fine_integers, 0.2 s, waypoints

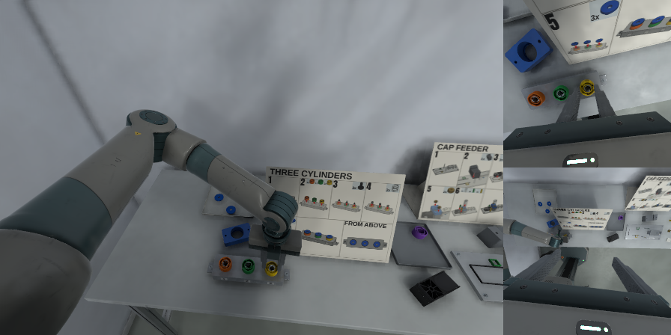R 488 -191 704, 0 0 -100, 0 -100 0, 128. L 425 19 66, 0 -1 -100, 4 -100 1, 34. Base. Camera 138 17 702, 73 16 -66, 22 -98 0
48791,-19052,70423,-31412,-1,37,12800,42544,1937,6579,31338,699,-50,3387,0,0,0

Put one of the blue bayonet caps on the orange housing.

48748,-19052,70442,-31415,-2,22,12800,44708,4504,10759,31388,904,-6,3386,-2,16,1
